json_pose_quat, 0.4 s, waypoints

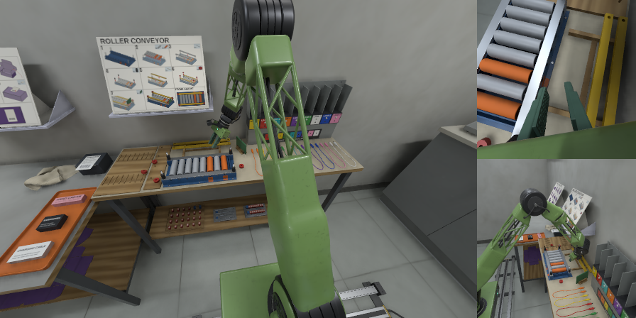R 783 228 69, -15 54 -83, 88 45 14, 29. Base. Camera 23 182 627, 74 -11 -66, -15 -99 0
{"arm": {"position": [0.783, 0.228, 0.069], "rotation": [0.210, -0.481, -0.826, -0.206], "gripper": 0.029}, "base": [0.000, 0.000, 0.000]}

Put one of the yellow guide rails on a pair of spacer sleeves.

{"arm": {"position": [0.865, 0.276, 0.048], "rotation": [0.278, -0.637, -0.663, -0.279]}}
